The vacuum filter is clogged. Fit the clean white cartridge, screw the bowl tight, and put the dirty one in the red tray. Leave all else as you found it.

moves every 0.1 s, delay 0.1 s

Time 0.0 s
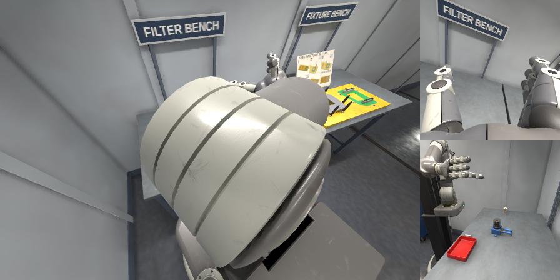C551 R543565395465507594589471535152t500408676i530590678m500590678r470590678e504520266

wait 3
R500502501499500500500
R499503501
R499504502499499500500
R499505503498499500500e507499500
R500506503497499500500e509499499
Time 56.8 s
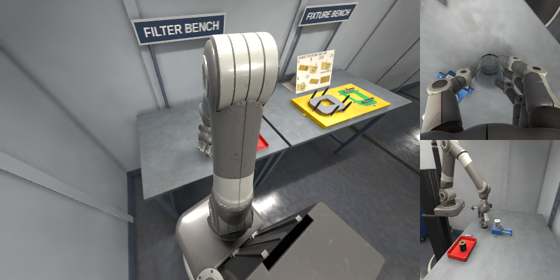C551 R500663374500600500443500418056t500459675i530522678m500538679r470522678e511523306

Ri500495500r500495500
Rt500500501i500501500r500499500
Rt500511498i500495498m500493498r500496498
R500498500t500524495i500490496m500487497r500490496
R500487500t500532490i500484494m500483496r500485494
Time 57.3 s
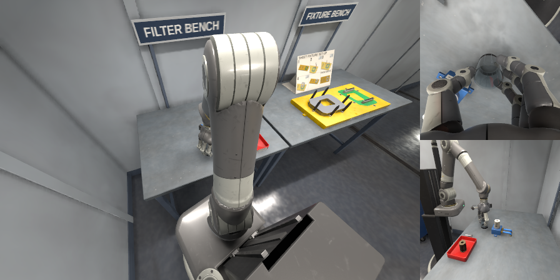C551 R500663374500600500443500418053t500460675i530520678m500536678r470520678e511522306

R500473500500499500500
R500460499500498500500t500530490i500482494m500482496r500483494
R500453500499497500500
R500454501499497500500
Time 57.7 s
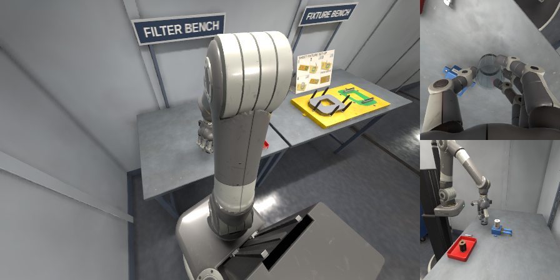C551 R500650374500600501444500417050t500462675i530520678m500536678r470519678e513520295

R500459504
R500470511499498500500
R500481519499497500500
R500493532499496499500
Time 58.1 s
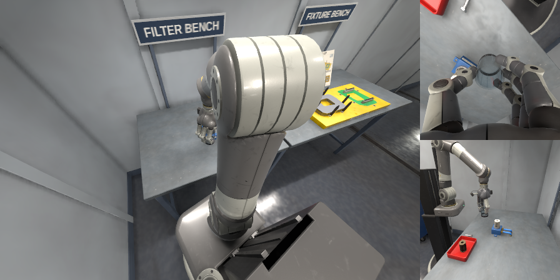C551 R500634377499600500448500415050t500462675i530519678m500535678r470519678e514519292

R500500542500495500500
R500503547500495500500
R500503547501495500500
R499503538501495500500e491511532
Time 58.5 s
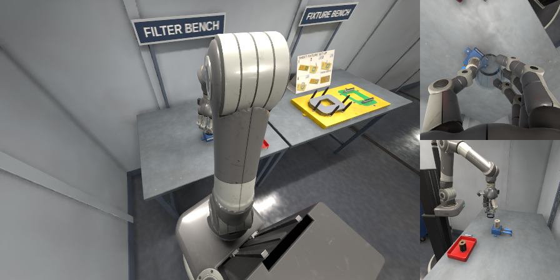C551 R500633392500600499453499412050t500462675i530519678m500535678r470519678e512522304

R500502527501496500500
R499500514
hold
hold
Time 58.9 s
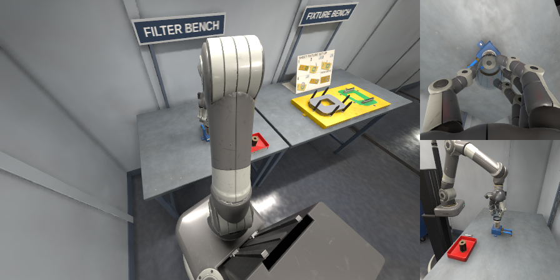C551 R500634405500600499458499409050t500462675i530519678m500535678r470519678e509526315

hold
R500511500
R500522500
R500527500
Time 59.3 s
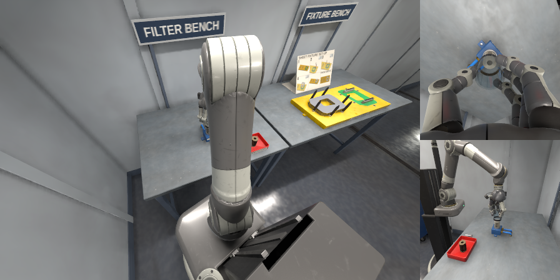C551 R500637405500600500458500409050t500462675i530519678m500535678r470519678e509526317

R500527500
R500521499
R500515500
R500511500
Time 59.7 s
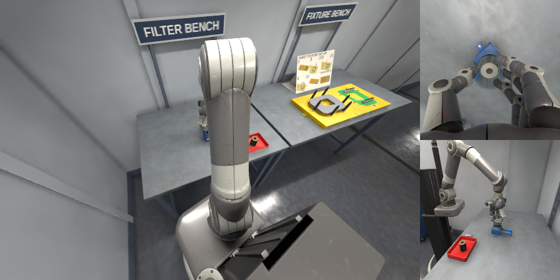C551 R500648405500600500458500409050t500462675i530519678m500535678r470519678e508528321

R500509500
R500505500
hold
hold
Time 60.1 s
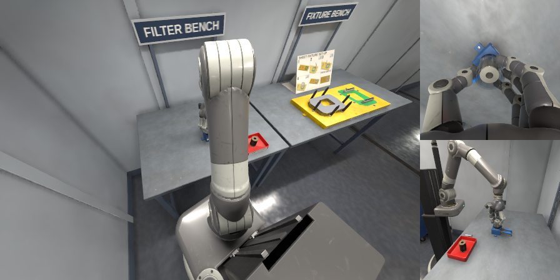C551 R500651405500600500458500409050t500462675i530519678m500535678r470519678e508529322

R500501500500514500500
R499501500500529500500
R499502500501541500500
R499502500501549500500
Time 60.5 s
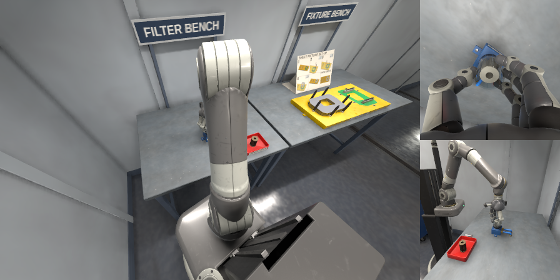C551 R499651405500600500427500432050t500462675i530519678m500535678r470519678e506529322

R499501500500553500500
R499502501500553500500
R499502501500553500500
R499501501500553500500
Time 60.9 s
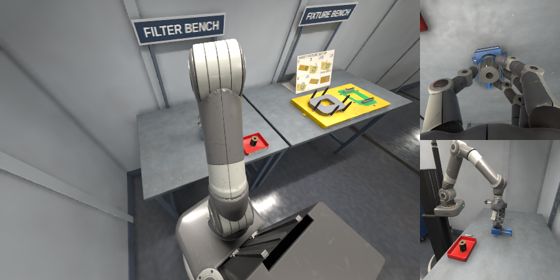C551 R499651406499600500400499504050t500462675i530519678m500535678r470519678e502529322

R499501501500553500500
R499502501500553500500e484503500
R499502501500553500500
R499501501500553499500
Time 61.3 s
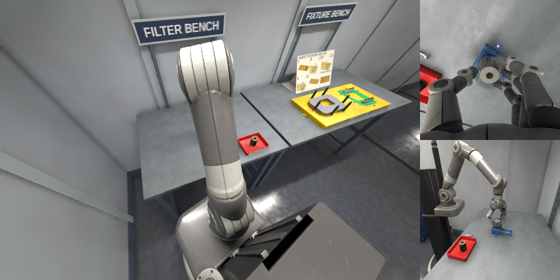C551 R499651406499600500434499575050t500461675i530519678m500535678r470519678e497530321

R500502501500553500500
R500502501500554500500
R500501501499555500500
R500502501499555500500
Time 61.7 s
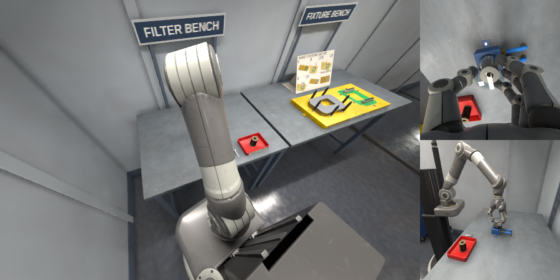C551 R500651406500600500510500600050t500461675i530519678m500535678r470518678e491531321

R500502501500555500500
R500502501500556500500e477508500
R500502501500558500500
R500502501500558500500
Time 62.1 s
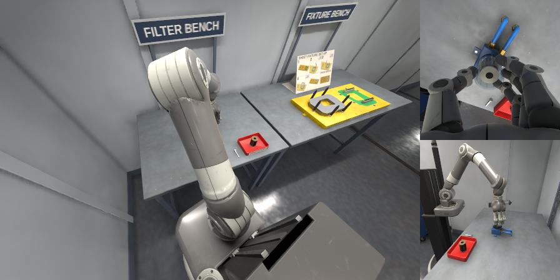C551 R500651406500600501581500558050t500461675i530519678m500535678r470518678e482534321

R500502501500558500500
R500502500499559500500
R500502500499558500500
R500502500500558501500e468521502
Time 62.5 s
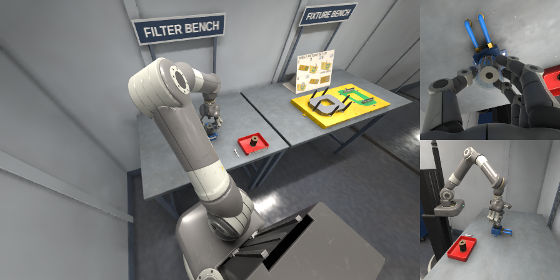C551 R500651405500600500597500474050t500461675i530519678m500535678r470518678e471540321

R500502500500558500500
R500502500500558500500
R500502500500559500500
R500502500500559500500
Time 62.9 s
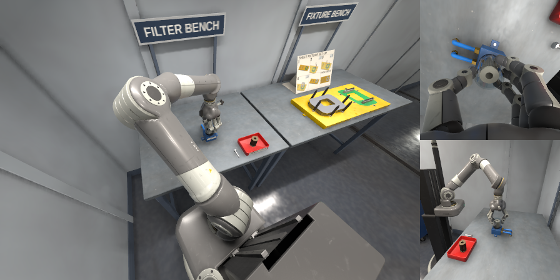C551 R500651405500600500541500409050t500461675i530519678m500535678r470518678e457551322

R500502500500558500500
R499502500500558501500
R499501500500558501500
R499501500500551500500
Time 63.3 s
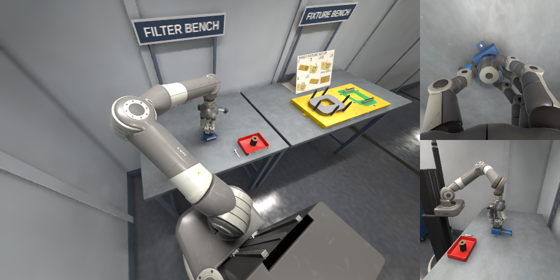C551 R500651405500600500466500406050t500461675i530519678m500535678r470518678e448562324

R499502500500540500500
R499501500500524500500
R499501500500510500500
hold
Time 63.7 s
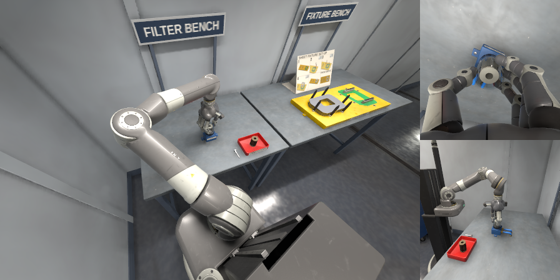C551 R499651405500600500424500434050t500461675i530519678m500535678r470518678e441574326

hold
Rt500519495i500490496m500490498r500491497
Rt500503500i500498500m500498500r500498500
Rt500499500i500501500m500501500r500501500
R500500500500497500500t500498500i500503500m500503500r500503500
R500501501500486500500t500497500i500504500m500504500r500504500
R500501501500472500500t500495500i500509500m500506500r500509500
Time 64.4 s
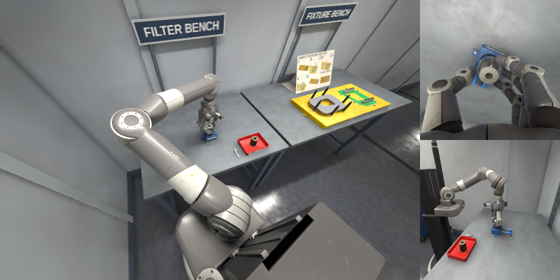C551 R499651405500600500427500431055t500458675i530521678m500537678r470520678e442572326

R501500500501457500500t500490500i500518500m500509500r500518500
R501499500501447500500t500492500i500522499m500505500r500520500
R501499500500443500500t500497500i500515499m500501500r500515500
R500499501500443500500t500502500i500506500
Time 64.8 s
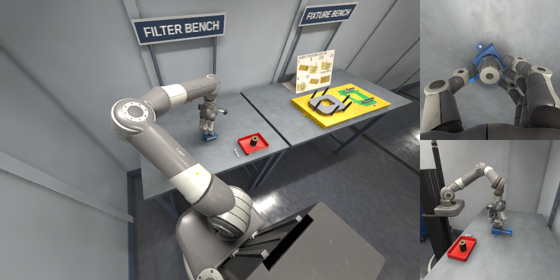C551 R500651405500600500487500401070t500451675i530540678m500544678r470538678e451558323

R500499501500443500500t500505500
R500499500501443500500
R501500500501443500500
R501500500500443500500
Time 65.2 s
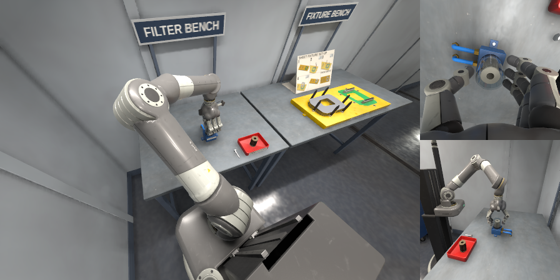C551 R500651406500600500560500420066t500454675i530543678m500543678r470543678e460548322

R500499500500443500500
R500499500500443500500
R500500499500443500500
R500500500500443500500
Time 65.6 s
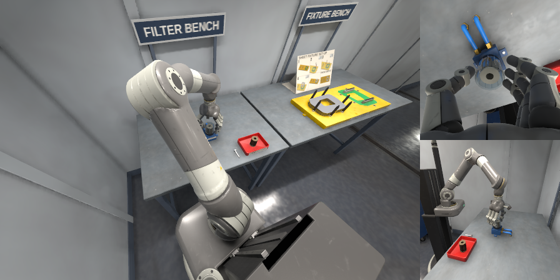C551 R500651406500600500600500496065t500455675i530543678m500543678r470543678e474539321

R500500500500443500500
R500499500500443501500
R500499500500444501500
R500500500500445500500
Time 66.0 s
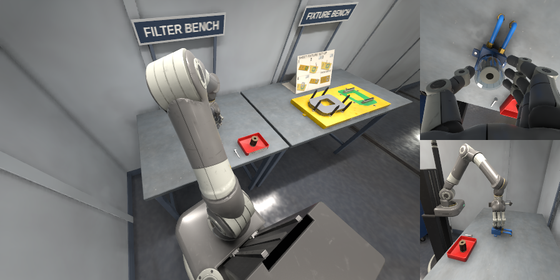C551 R500651405500600500567500575064t500455675i530543678m500543678r470543678e485533321

R500500500500445500500
R500500500500446500500e513496500
R500500500500447500500
R500500499500447500500
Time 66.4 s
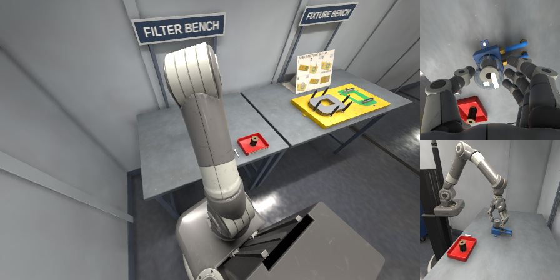C551 R500651406500600500478500598064t500455675i530543678m500543678r470543678e494531321

R501500500500448500500
R501500500500448500500
R500500500500448500500
R499500500500448500500
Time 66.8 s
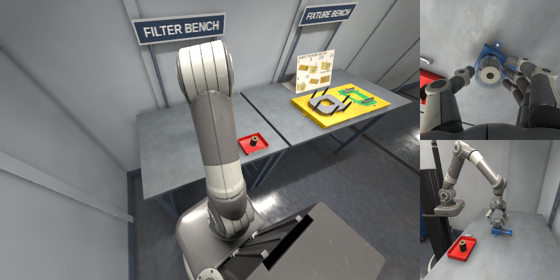C551 R500651405500600500414500552064t500455675i530543678m500543678r470543678e500530322

R500500500500448500500
R500500500500448500500
R500499500500448500500
R500499500500448500500e506499501
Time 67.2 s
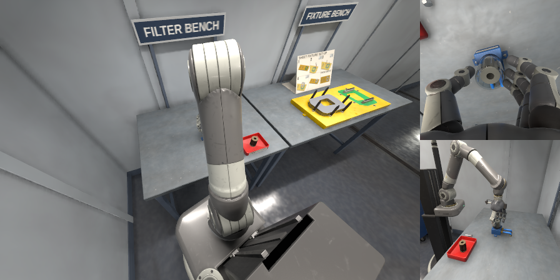C551 R500651405500600500401500484064t500455675i530543678m500543678r470543678e504529322

R500500500500449500500
R500501500500454500500
R501500500500461500500
R500499500500476500500
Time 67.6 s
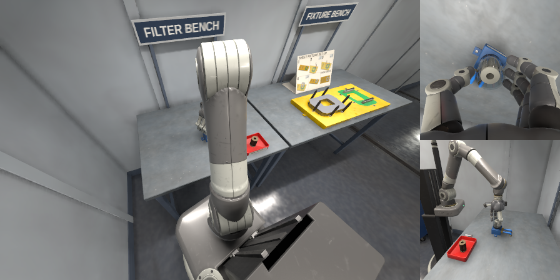C551 R500652405500600500445500416064t500455675i530543678m500543678r470543678e508529322

hold
R499500500500499500500
hold
Rt500502500i500497500m500498500r500498500
Rt500505500i500495500m500495500r500495500
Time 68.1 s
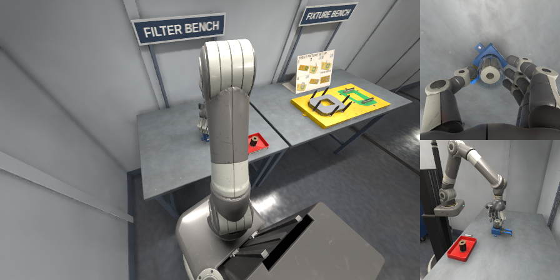C551 R500651405500600500458500409064t500455675i530542678m500543678r470542678e508529322

Ri500495500
Rt500505500i500495500m500495500r500495500
Rt500504500i500495500m500495500r500495500
Rt500504500m500499500r500495500
R501500500500501500500t500502500i500499500m500498500r500499500
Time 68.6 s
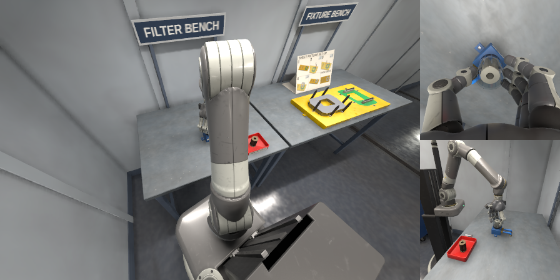C551 R500651405500600500458500409054t500460676i530536678m500538678r470536678e508529322

R501500500500511500500t500514497i500494498m500492498r500494498
R500500500500525500500t500524493i500489497m500486497r500490497
R500500500500538500500t500525492i500488497m500485496r500489497
R499500499500547500500t500522493i500491498m500482496r500491498
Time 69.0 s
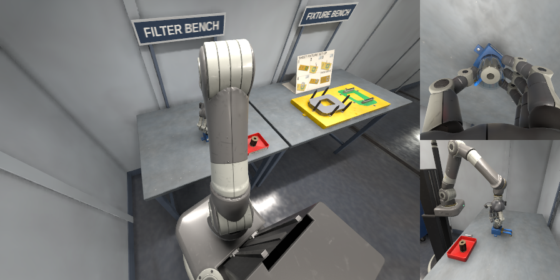C551 R500651406500600500436500423051t500465675i530528676m500539678r470528676e507529322

R498500499500552500500t500517496i500497500m500485498r500496500
R498500499500553500500t500512498i500500501m500487499r500499501
R498500500500553500500t500508499i500503501m500489499r500502501
R498500500500552500500t500506499i500504501m500490499r500504501
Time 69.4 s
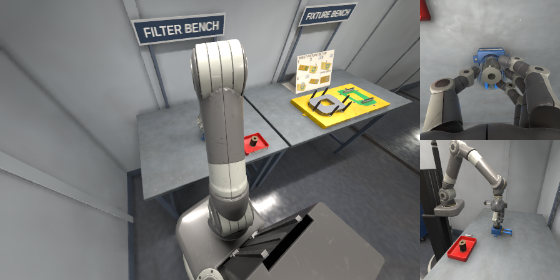C551 R500652406500600500402500481051t500465675i530525676m500540678r470526676e504529322

R498500501500552500500t500503499i500505501m500492499r500504501e486502498
R498500501500553500500t500502500m500493499r500505501
R498501501500553499500t500502500i500503501
R499501501500553500500t500505499i500501500m500493499r500501500
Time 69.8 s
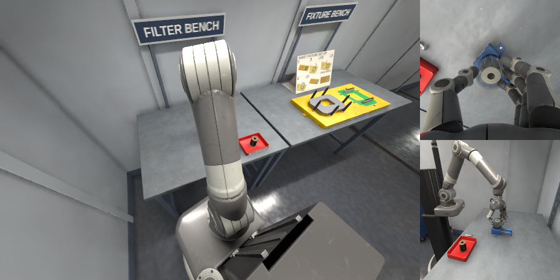C551 R500651405500600500424500565053t500462676i530530677m500538679r470531677e497530322

R500501501500553500500t500508499i500499500m500492499r500499500
R500501501500553500500t500510498i500498500m500492499r500498500
R500501501500554500500
R500501501500555500500e481505499
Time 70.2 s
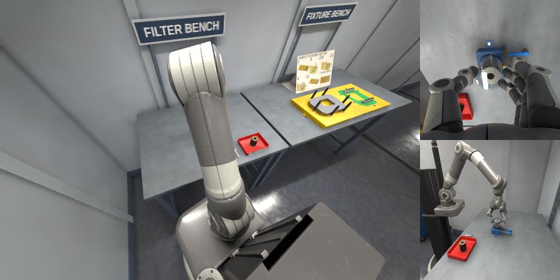C551 R500651405500600500484500599052t500462676i530530678m500538678r470531677e493531321

R501501502500555500500t500508499m500493499
R501501502500556499500t500507499i500501500r500501500
R501501501500557499500t500506499m500494499
R501501501500558500500t500506499
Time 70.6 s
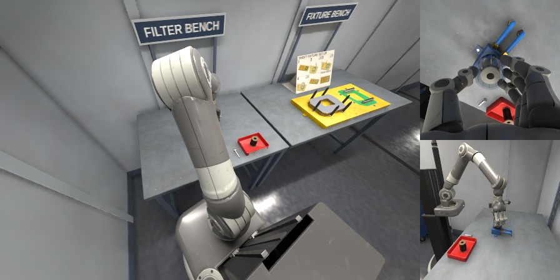C551 R500651405500600500572501570052t500462676i530529678m500537679r470530677e483534321

R501501501500558500500t500505499i500501500r500501500
R501501501500558499500e471514500
R501501500500558499500t500506499
R501501500500558500500t500508499m500493499
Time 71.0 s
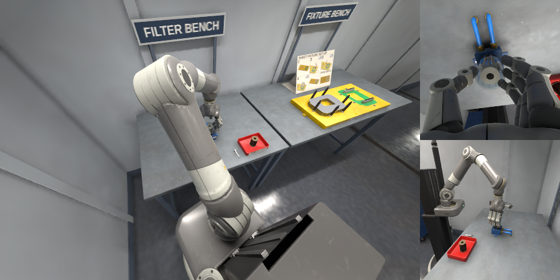C551 R500651405500600500599500489052t500462676i530530678m500538679r470531677e472540321

R501501500500558500500t500509498i500499500r500499500
R501501500500558499500
R501501500500558499500e466530504
R501501500500558500500t500507499
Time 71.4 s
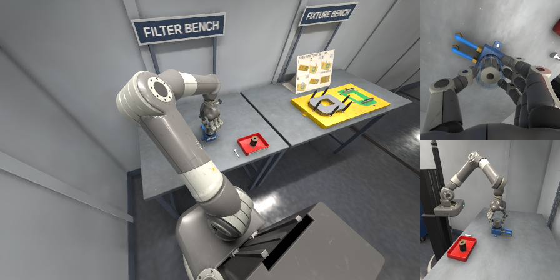C551 R500652406500600500554500416052t500463676i530530678m500538679r470530677e458550322

R501501500500557500500m500493499
R501501499499557500500t500506499r500501500
R500501499499558500500i500501500m500494499
R500501500500552500500t500505499
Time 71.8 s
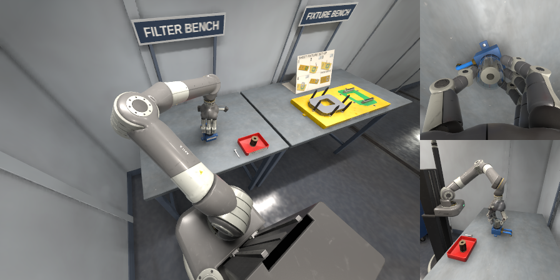C551 R500652405500600500470500405052t500462676i530529678m500538679r470530677e446565324

R500501500500542500500
R500501500500527500500m500493499
R500501500500512500500
Rt500506499m500492499
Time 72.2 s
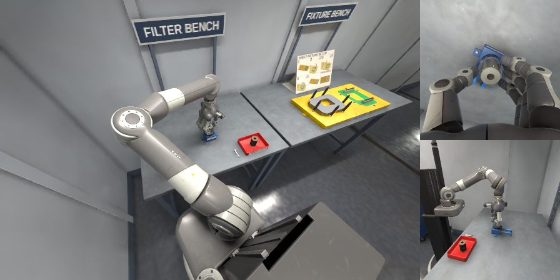C551 R500652406500600500425500434052t500463676i530530678m500538679r470531677e442574326

hold
R499500500
Rt500503500m500496500
Rt500499500m500501500
Rt500498500i500502500m500502500r500502500
Rt500497500i500504500m500503500r500504500
R500501500500491500500t500496500i500505500m500504500r500505500
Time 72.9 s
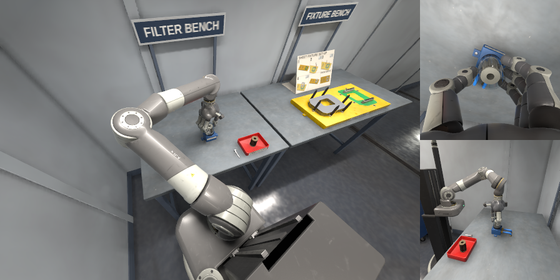C551 R500652406500600500425500434055t500461676i530531678m500539679r470531677e442573326

R500500500500477500500t500493500i500510500m500506500r500509500
R501500500500464500500t500495499m500502499
R501499500500453500500i500507500r500506500
R501499500500447500500
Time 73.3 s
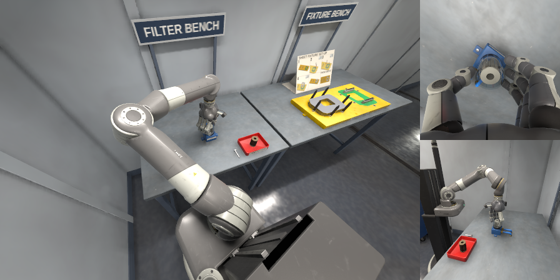C551 R500652406500600500458500409065t500455676i530540678m500544678r470540678e447564324

R500499500500446500500m500499500
R500500500500446500500
R500500500500446500500
R500499500500447500500
